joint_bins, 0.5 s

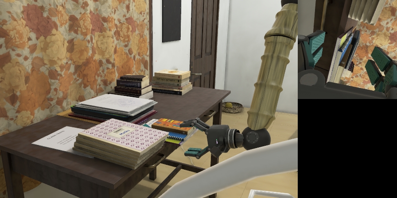R joints 117 5 18 99 42 76 63, 915 -233 29, 80 -57 -19, 16 -11 98, 92. Torso joints 505. Base. Camera 1115 668 426, -7 -96 -27, -100 8 -1

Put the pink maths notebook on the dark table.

122 125 158 70 197 77 48 210 128 128 128 128
